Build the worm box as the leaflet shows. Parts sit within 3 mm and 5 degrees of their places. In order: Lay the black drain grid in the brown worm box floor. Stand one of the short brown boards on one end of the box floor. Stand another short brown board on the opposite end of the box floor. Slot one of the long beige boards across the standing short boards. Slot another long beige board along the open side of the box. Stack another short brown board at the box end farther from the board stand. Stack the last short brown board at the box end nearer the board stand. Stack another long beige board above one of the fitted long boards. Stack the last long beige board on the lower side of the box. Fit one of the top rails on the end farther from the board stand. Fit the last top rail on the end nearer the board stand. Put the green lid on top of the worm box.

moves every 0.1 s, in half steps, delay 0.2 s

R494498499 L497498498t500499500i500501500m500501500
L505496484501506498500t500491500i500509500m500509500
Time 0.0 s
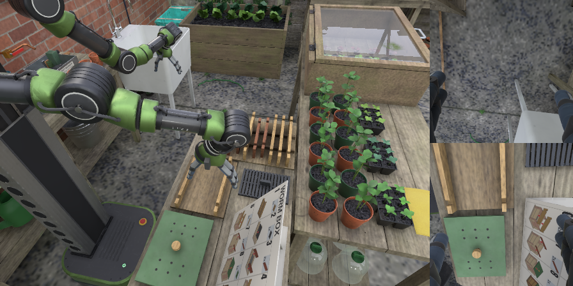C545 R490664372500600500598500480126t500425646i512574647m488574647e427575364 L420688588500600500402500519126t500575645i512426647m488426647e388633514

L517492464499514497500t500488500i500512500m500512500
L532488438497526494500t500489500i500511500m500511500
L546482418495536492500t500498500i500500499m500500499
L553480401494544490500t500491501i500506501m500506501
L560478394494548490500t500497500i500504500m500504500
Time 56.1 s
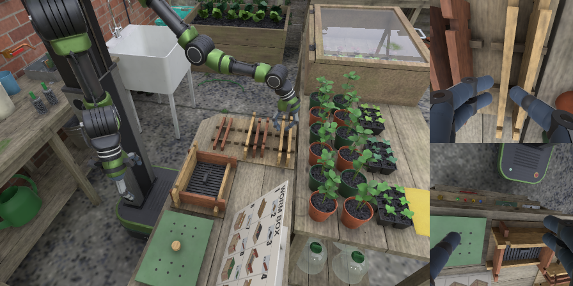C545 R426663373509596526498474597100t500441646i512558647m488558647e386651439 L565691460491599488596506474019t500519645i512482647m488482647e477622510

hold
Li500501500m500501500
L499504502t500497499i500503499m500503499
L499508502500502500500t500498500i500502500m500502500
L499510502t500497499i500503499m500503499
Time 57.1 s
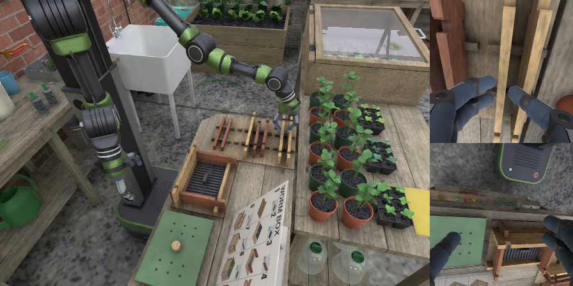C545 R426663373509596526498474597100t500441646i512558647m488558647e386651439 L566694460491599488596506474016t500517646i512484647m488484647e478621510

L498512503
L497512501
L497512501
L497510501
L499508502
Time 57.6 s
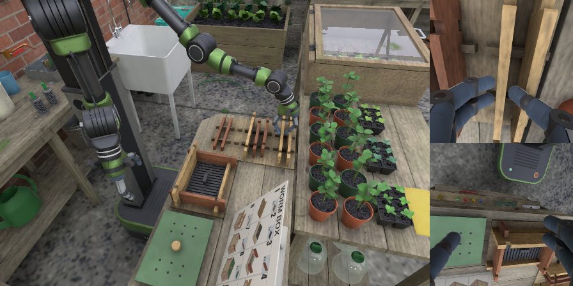C545 R426663373509596526498474597100t500441646i512558647m488558647e386651439 L566697460491599488596506474016t500517646i512484646m488484646e479620510

L498504503
L498502503
hold
hold
hold
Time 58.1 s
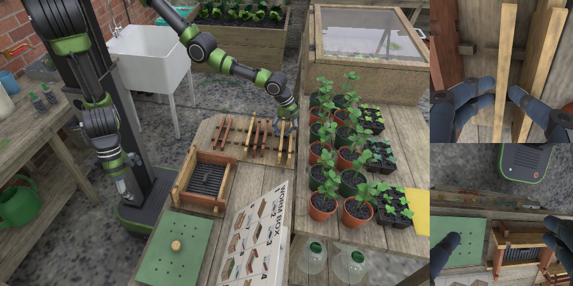C545 R426663373509596526498474597100t500441646i512558647m488558647e386651439 L566699460491599488596505474016t500517646i512484646m488484646e479620510

Lt500494499i500504500m500504500
hold
Lt500495500i500504500m500504500
Lt500499500i500501500m500501500
Lt500494497i500505498m500505498
Lt500488494i500509496m500509496
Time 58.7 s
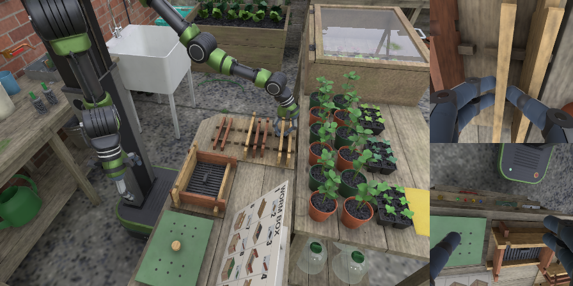C545 R426663373509596526498474597100t500441646i512558647m488558647e386651439 L566699460491599488596505474010t500513646i512486647m488486647e479620510

L497490501t500485492i500512495m500512495
L497466501t500486493
L495436497
L486406489t500487494m500512495
L473392475
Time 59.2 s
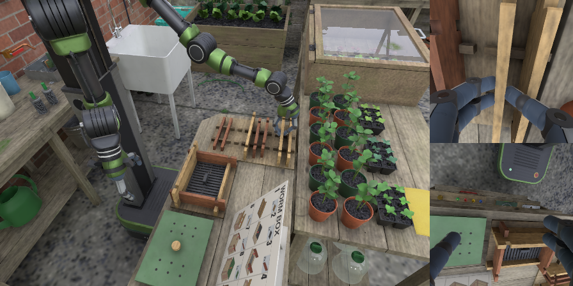C545 R426663373509596526498474597100t500441646i512558647m488558647e386651439 L566697460491599488596505474007t500511644i512487646m488487646e479620510

L454396452
L434412431
L420434416
L410452408
L406466407
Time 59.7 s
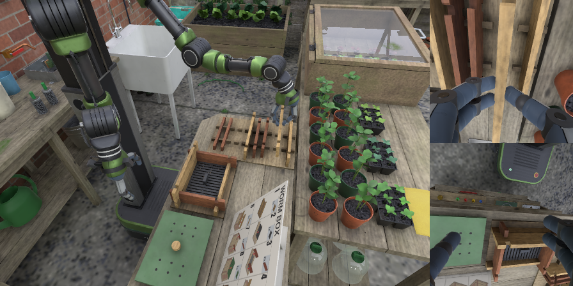C545 R426662373509596526498474597100t500441646i512558647m488558647e386651439 L559676452492599487596505474007t500511644i512487646m488487646e472625508

L402474407
L397486411
L393496414
L394506416499500502500
L392516420
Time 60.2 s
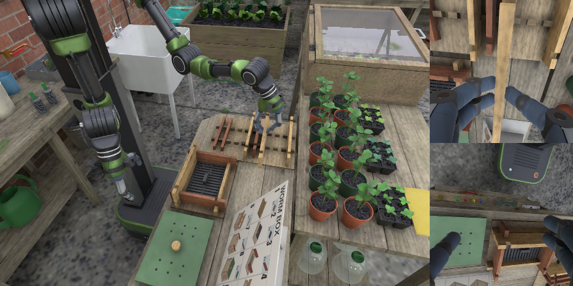C545 R426663373509596526498474597100t500441646i512558647m488558647e386651439 L538669430491599488596505474007t500511644i512487646m488487646e462628499

L391526424
L392534427
L398536433499500502500
L409536442
L430534457
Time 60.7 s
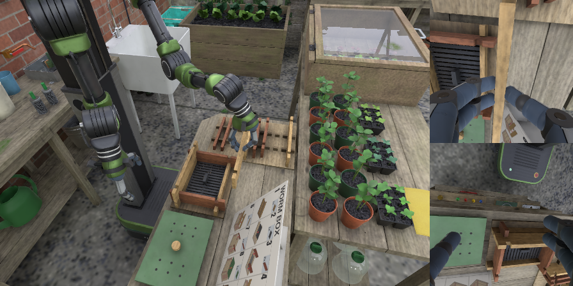C545 R426663373509596526498474597100t500441646i512558647m488558647e386651439 L514673412491599488596506474007t500511644i512487646m488487646e452630493

L452530472
L476516486
L490504497
hold
hold
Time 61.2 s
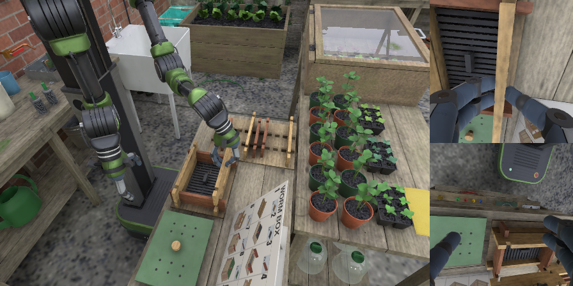C545 R426663373509596526498474597100t500441646i512558647m488558647e386651439 L499681402490599487596506474007t500511644i512487646m488487646e446630489

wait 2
L501500503503500502500
L503502502506502506500
L503506502t500488495i500512495
L501508503
L499510502
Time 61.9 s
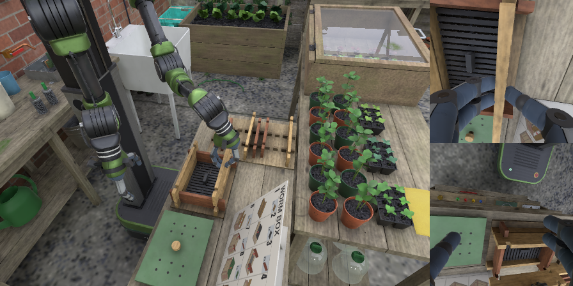C545 R426663373509596526498474597100t500441646i512558647m488558647e386651439 L499681402489599489596508474007t500511644i512487646m488487646e446629488

L498510503
L498512503
L498510503
L499510502
L499508502
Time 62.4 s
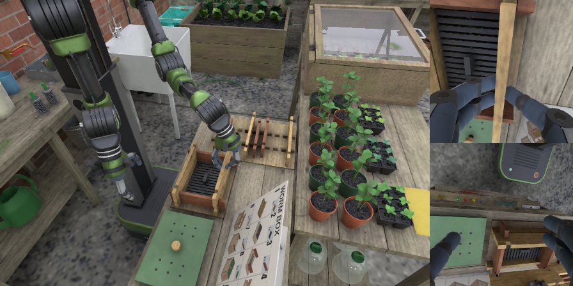C545 R426663373509596526498474597100t500441646i512558647m488558647e386651439 L500684402487599490596510474007t500511644i512487646m488487646e447628487

hold
L497500501
L499500502499500502500
L498502503
L500506504497500501500
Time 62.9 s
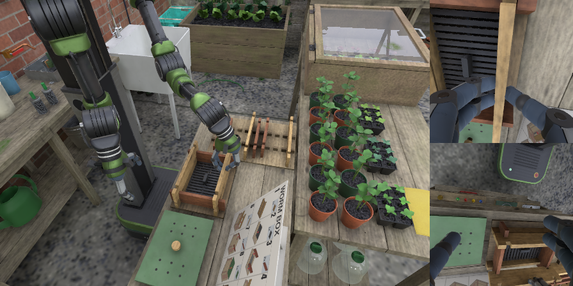C545 R426663373509596526498474597100t500441646i512558647m488558647e386651439 L500686402487599490596510474007t500511644i512487646m488487646e447628487

L499508506496500500500
L500510504
L500510504
L498508503
L499506502
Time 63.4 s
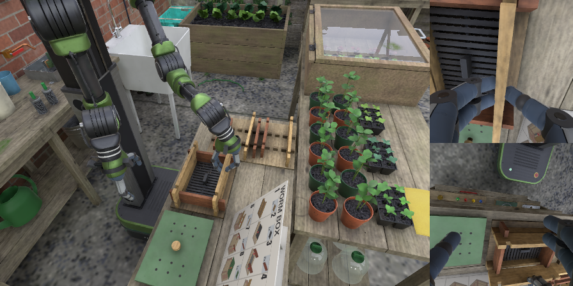C545 R426663373509596526498474597100t500441646i512558647m488558647e386651439 L500688402487598488596510473007t500511644i512487646m488487646e447629488

L499504502
L499502502
hold
hold
L498500503t500492497i500508497m500508497
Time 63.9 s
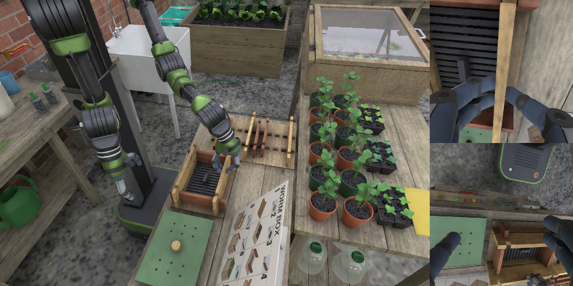C545 R426663373509596526498474597100t500441646i512558647m488558647e386651439 L500689402487598488596510473007t500511644i512487646m488487646e447629488

Lt500498499i500502499m500502499
Lt500501500i500499500m500499500
Lt500502500i500498500m500498500
Lt500503500i500497500m500497500
Lt500503500i500497500m500497500
Li500498500m500498500
Lt500503500
Li500499500m500499500
R501498505t500504500i500496500m500496500 L498492503t500506500i500496500m500496500
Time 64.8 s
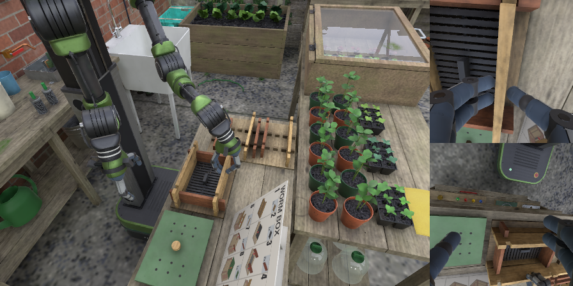C545 R426663373509596526498474597100t500441646i512558647m488558647e386651439 L500690402487598488596510473016t500516645i512483646m488483646e447629488

R519498518498494499500t500512500i500488500m500488500 L498472503t500513500i500487500m500487500
R541498536497486501500i500488500m500488500 L496450511499498502500t500521501i500480501m500480501
R568498558497478501500t500511500i500488500m500488500 L490434536495494504500t500526500i500474500m500474500
R586498574495472501500t500511500i500488500m500488500 L482430566491490507500t500528500i500472500m500472500
R599500584496470500500t500512500i500488500m500488500 L474438596488486509500t500522500i500477500m500477500
R604500587496468500500t500512500i500488500m500488500 L468452613487482511500t500514500
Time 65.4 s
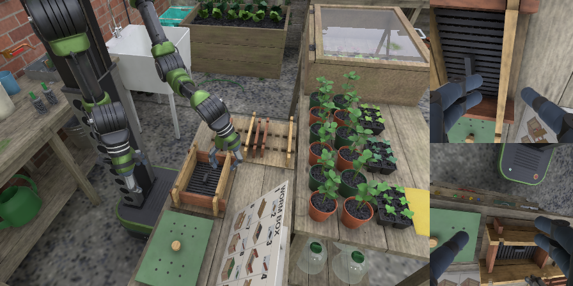C545 R433663378507596525491475596077t500452646i512546647m488546647e385651440 L499683404486598487596510475055t500537646i512465647m488465647e446630490

R607504586496466500500t500512500i500488500m500488500 L466474624484480511500m500493499
R609506587496466500500t500512500i500488500m500488500 L467490627481478512500
R609510587496464500500t500513500i500488500m500488500 L469506631481478512500
R609512587494466499500t500506500i500496500m500496500 L470518629480478511500
R607516586494464499500t500506498i500496499m500496499 L471528627480478511500
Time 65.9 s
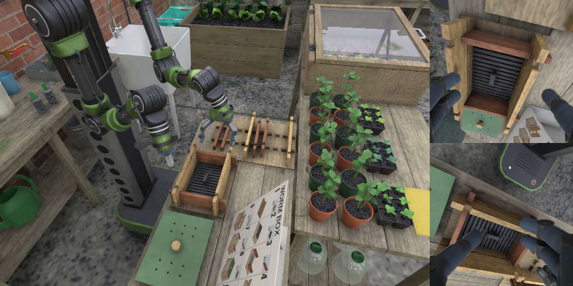C545 R456664396500598522467479592042t500470646i512529647m488529647e387651436 L493673428482595473598515487099t500559646i512443647m488442647e438644512

R606518588495464497500t500504500i500497500m500497500 L472536625478478510500
R606520588495464497500t500504499i500497499m500497499 L475542625479478508500
R605524585495464497500t500508497i500494498m500493498 L475546622478480506500
R605528585495464497500t500501500i500499500m500499500 L475546613479480504500
R605530583495464497500t500505499i500496500m500496500 L478542601482482503500
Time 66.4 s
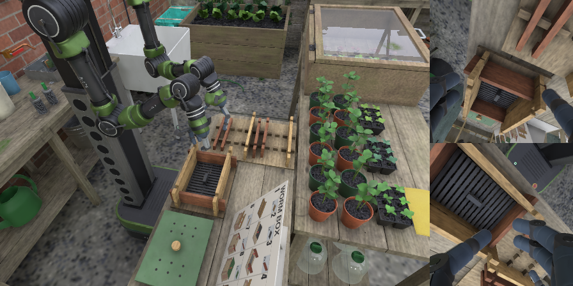C545 R480667416494599516443483580024t500480645i512521646m488521646e399651433 L487680456481587454598522501100t500559646i512443647m488442646e420651538

R605534583495464497500t500497502i500500501m500500501 L482534582485486503500
R603536582496462495500t500502500i500498500m500498500 L487526562489490503500
R604540580496462495500t500497502i500500501m500501501 L493516535493494500500
R602542579496462495500t500498501 L496506514
R602546579496464495500
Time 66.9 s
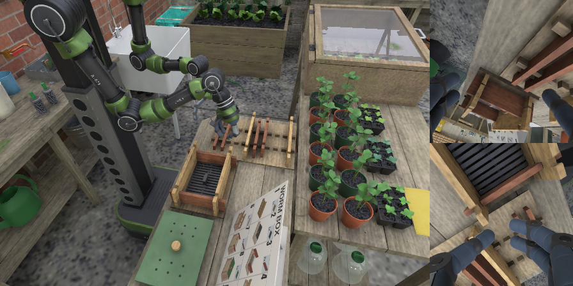C545 R504675435492599510422487561018t500483645i512518646m488518646e414648436 L482688477485579441596525510100t500559646i512443647m488442646e400649551

R600548578497464494500
R594546574497464494500
R586542567497466494500
R570534555499474495500
R553526540500480496500
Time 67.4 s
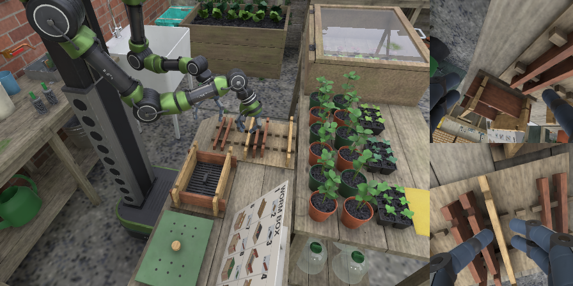C545 R527685453492600504407491537020t500481646i512518647m488519647e431641442 L482689478486578439596525511100t500559646i512443647m488442646e398649552

R530516520
R512506507
hold
hold
hold
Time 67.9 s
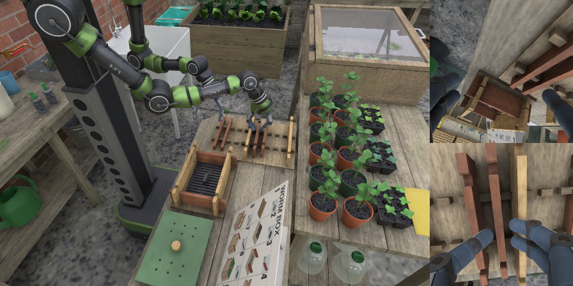C545 R538691462494600502403493523020t500481646i512518647m488519647e440635446 L482689479486578439596525511100t500559646i512443647m488442646e398649552

hold
hold
R499498497 L498500499
R498498496
R498498496
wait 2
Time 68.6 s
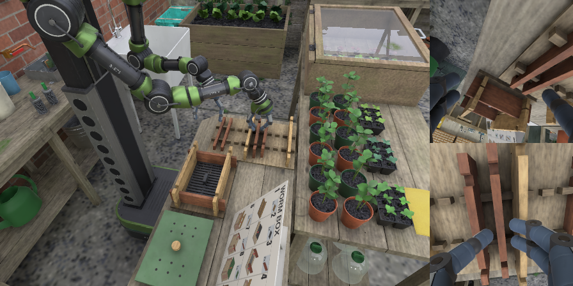C545 R538691462494600502403494523020t500481646i512518647m488519647e440636446 L482689479486578439596525511100t500559646i512443647m488442646e398649552

hold
R498502499498500499500t500502499i500498499m500498499 L498500499
R498506499t500506498i500496499m500495499
R497510501t500502500i500499500m500498500
R497512501498498499500t500504499i500497499m500497499
R498512499t500498501i500500501m500500501
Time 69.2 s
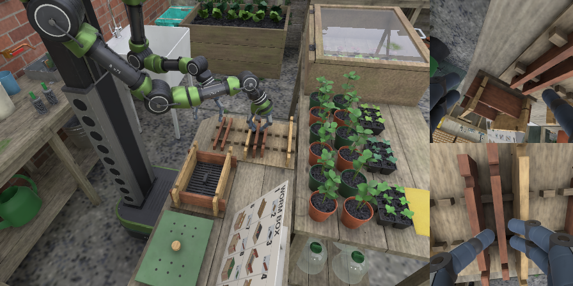C545 R538692461494600501403494523015t500484645i512516646m488516646e439636446 L482689478486578439596525511100t500559646i512443647m488442646e398649552

R498512499
R498512499
R498512499
R498510499
R498510499
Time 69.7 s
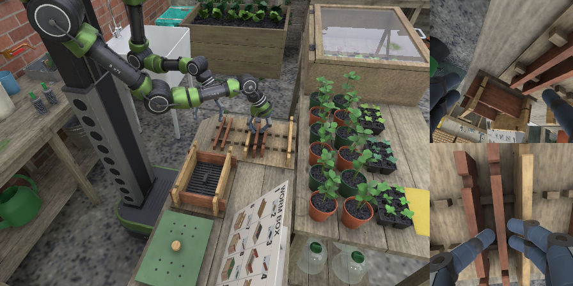C545 R538695461495600501403495522015t500483645i512516647m488516647e439636446 L482689478486578439596525511100t500559646i512443647m488442646e398649552

R498510499
R497512498
R497510501
R497506501
hold
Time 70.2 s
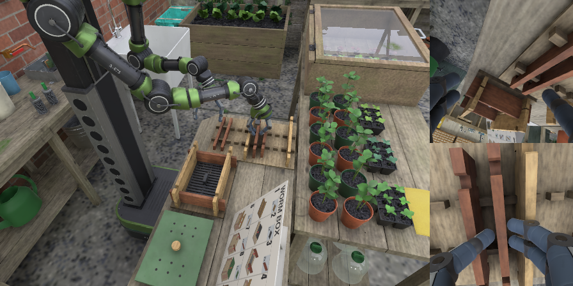C545 R538698461495600501403495522015t500483645i512516647m488516647e440636446 L482689478486578439596525511100t500559646i512443647m488442646e398649552

hold
hold
hold
hold
hold
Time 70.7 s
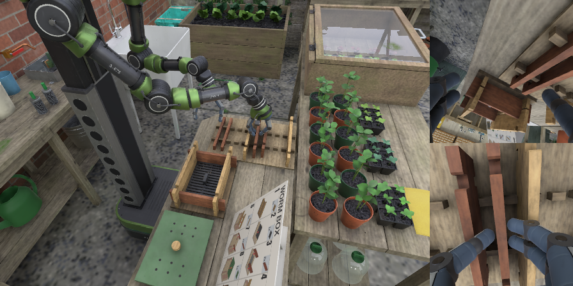C545 R538698461495600501403495522015t500483645i512516647m488516647e440636446 L482689478486578439596525511100t500559646i512443647m488442646e398649552

Rt500505500i500494499m500494499
hold
Rt500505500i500494500m500494500
Rt500501500i500499500m500499500
Rt500507497i500495498m500495498
Rt500513493i500491495m500490495
Rt500516492i500488494m500488494
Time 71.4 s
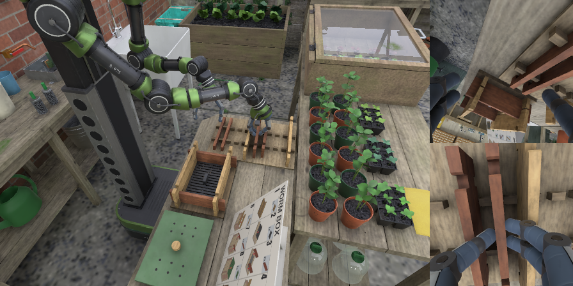C545 R538698461495600501403495522009t500486646i512512647m488512647e440636446 L482689478486578439596525511100t500559646i512443647m488442646e398649552

hold
Ri500488495m500488495
hold
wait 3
R498492499 L498492499
R498478499e503480499 L498480499e503482499
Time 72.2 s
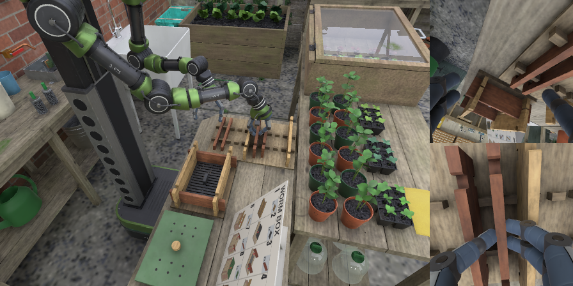C545 R538699461495600501403495522007t500488645i512512646m488511646e440636446 L482689478486578439596525511100t500559646i512443647m488442646e398649552

R498462499e503462499 L498464499e503464499
R498454499e503450499 L496456500e503452499
R497460498e503456499 L496460500e503458499
R497474498
L498490499
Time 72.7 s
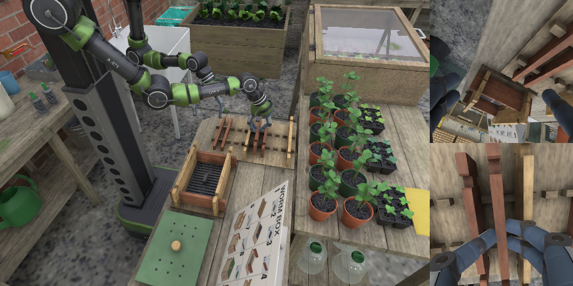C545 R538692461495600501403495522007t500488645i512512646m488511646e440631446 L482683478486578439596525511100t500559646i512443647m488442646e398644552

R497498501
hold
hold
hold
R495470497500502500500
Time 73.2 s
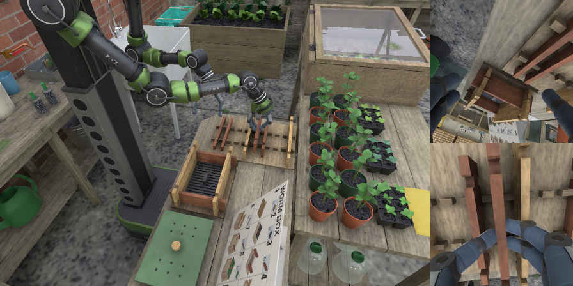C545 R538690461495600501403495522007t500488645i512512646m488511646e439628446 L482681478486578439596525511100t500559646i512443647m488442646e398641552

R493442491500504500500
R484412476500514500500
R469402458500524500500
R450406436500536500500
R436418416500546500500
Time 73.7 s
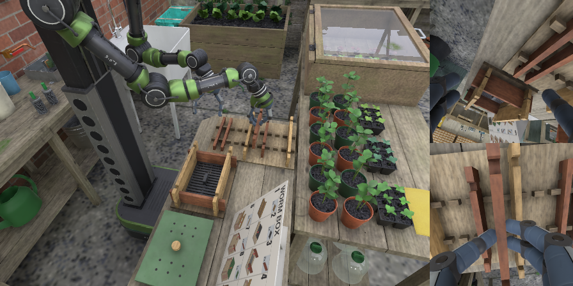C545 R537680459495600501404495527007t500488645i512512646m488511646e438628446 L482681478486578439596525511100t500559646i512443647m488442646e398641552

R424434400501556503500
R419448394501560503500
R418460391501562503500
R416468390499562502500
R414474389499564502500
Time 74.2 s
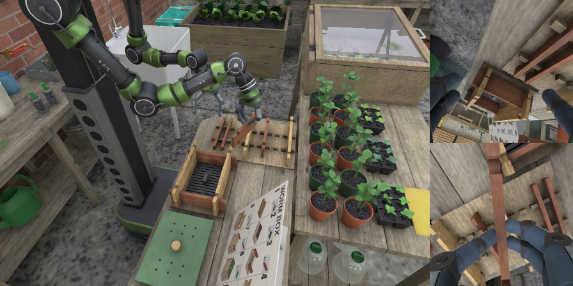C545 R522664439496600504421494562007t500488645i512512646m488511646e430634440 L482681478486578439596525511100t500559646i512443647m488442646e398641552

R413482388499564502500
R410490389499562502500
R410498389499560502500
R409508391499560502500
R409516391499560502500
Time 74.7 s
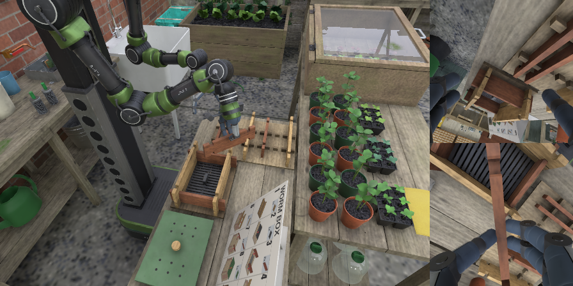C545 R503659414498600506459494591007t500488645i512512646m488511646e420638433 L482681478486578439596525511100t500559646i512443647m488442646e398641552

R410524393499558502500
R410530396499556502500
R416534402499552502500
R425538411499546502500
R444540434500536500500
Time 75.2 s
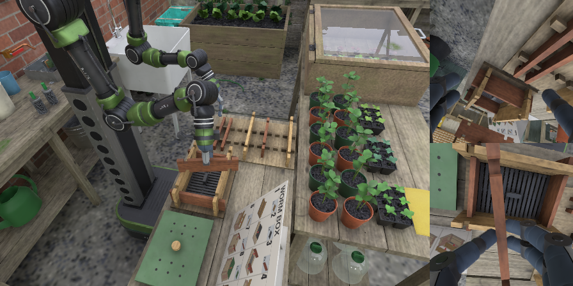C545 R484664390501600507503493600007t500488645i512512646m488511646e409641429 L482681478486578439596525511100t500559646i512443647m488442646e398641552

R460540458500524500500
R479526481
R490512494
hold
R499498502497500501500
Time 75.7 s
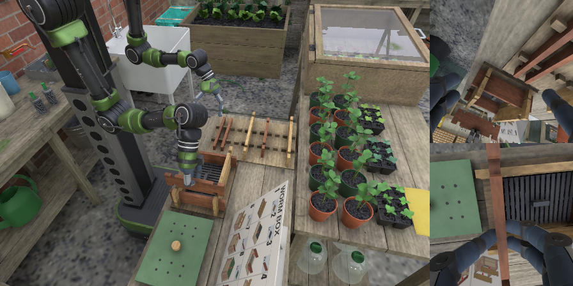C545 R474672378502600507525493597007t500488645i512512646m488511646e403642428 L482681478486578439596525511100t500559646i512443647m488442646e398641552

hold
hold
hold
R499502502
R501504503503498499500
R501508503
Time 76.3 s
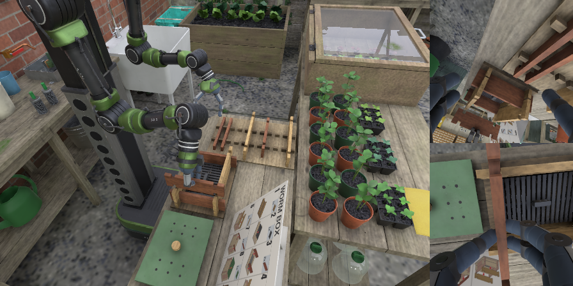C545 R474672378501600506525494597007t500488645i512512646m488511646e403642428 L482681478486578439596525511100t500559646i512443647m488442646e398641552

R500508500
R497510501
R497512501
R497512501
R499512502
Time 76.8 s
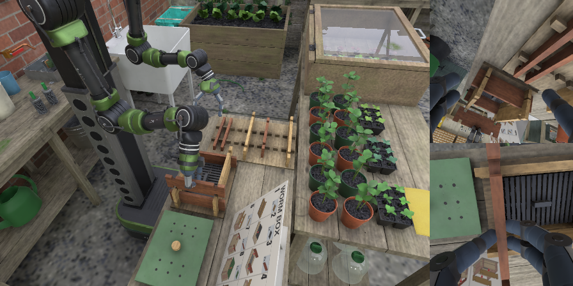C545 R474674378502600507524493597007t500488645i512512646m488511646e403642428 L482681478486578439596525511100t500559646i512443647m488442646e398641552

R499510502t500514495i500487495m500487495
R499510502
R497510501
R497512501
R497512501
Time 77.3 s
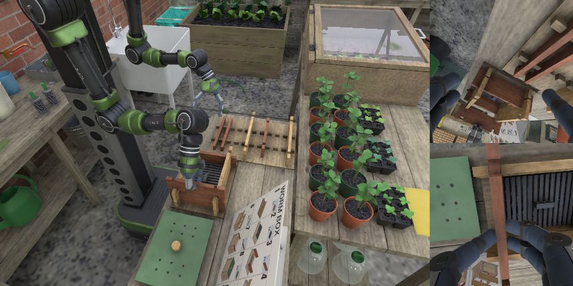C545 R474677378502600507524493597007t500488645i512511646m488511646e402642428 L482681478486578439596525511100t500559646i512443647m488442646e398641552

R497510501
R497510501
R499510502
hold
hold
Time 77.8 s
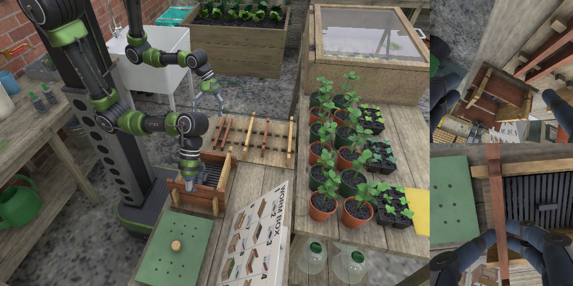C545 R474680378502600507524493597007t500488645i512511646m488511646e402642428 L482681478486578439596525511100t500559646i512443647m488442646e398641552

hold
R497502501t500507497i500494497m500493497
Rt500501500i500499500m500499500
Rt500498500i500501500m500502500
R497496501t500497500i500503500m500503500
R499474502t500496500i500504500m500504500
R502448504t500496500i500505500m500505500
R521430524498494499500
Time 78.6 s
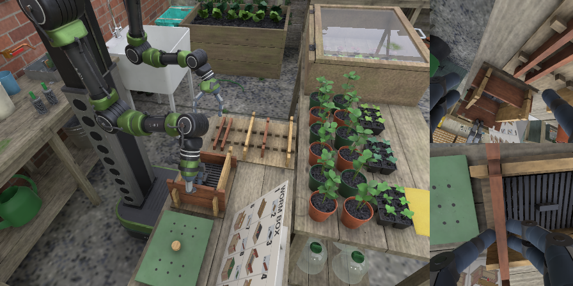C545 R474681378501600507524493597012t500485645i512514646m488514647e401642429 L482681478486578439596525511100t500559646i512443647m488442646e398641552

R539430548499486497500i500502500
R561450573500478496500t500499500
R575472589500472496500
R582494597499470495500
R585504599500468493500
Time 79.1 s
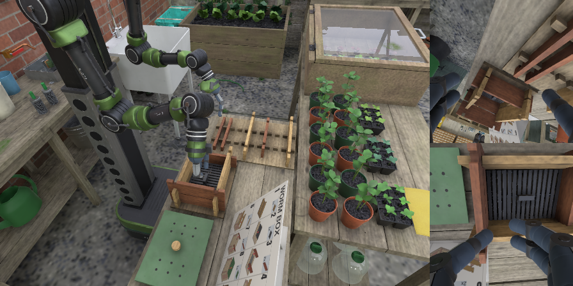C545 R482668387503600507515493599020t500481646i512518647m488518647e406641428 L482681478486578439596525511100t500559646i512443647m488442646e398641552

R584512598500464493500
R584516598502460492500
R582520597502456492500
R582522597503454490500
R582526597503450490500
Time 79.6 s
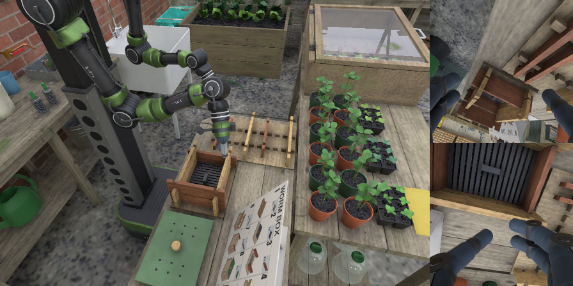C545 R502670410505600507487494599020t500481646i512518647m488518647e414640432 L482681478486578439596525511100t500559646i512443647m488442646e398641552

R583528595504446489500
R581532594504442489500
R582534593507440488500
R579538591507438488500
R577538585509438489500
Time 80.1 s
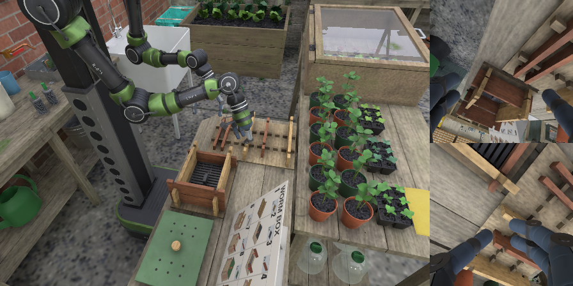C545 R521677432508599512448494585020t500481646i512518647m488518647e422637436 L482681478486578439596525511100t500559646i512443647m488442646e398641552

R574540583509438489500
R572540579511438490500
R566538574510440492500
R560534563509446493500
R549526550509456493500
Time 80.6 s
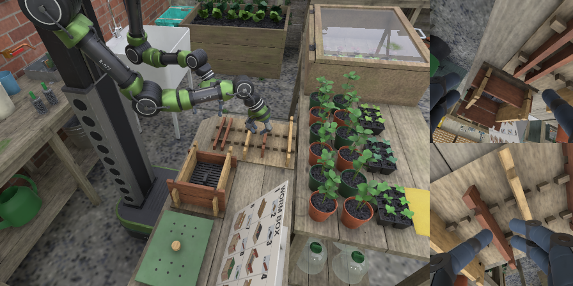C545 R538686452506597522414494550020t500481646i512518647m488518647e432633439 L482681478486578439596525511100t500559646i512443647m488442646e398641552

R536520537508468495500
R520510521505480496500
R507504509
hold
hold
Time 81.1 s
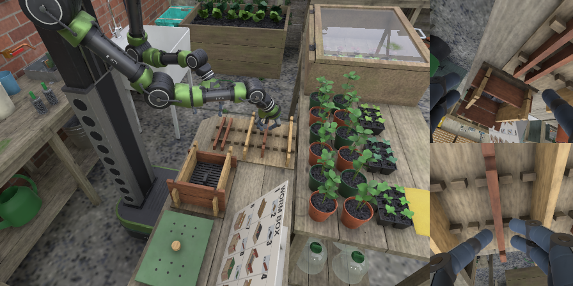C545 R547691462501596528403495524020t500481646i512518647m488518647e444625441 L482681478486578439596525511100t500559646i512443647m488442646e398641552

hold
hold
R499512497
R500526496501500503500
R500534496
R499536497
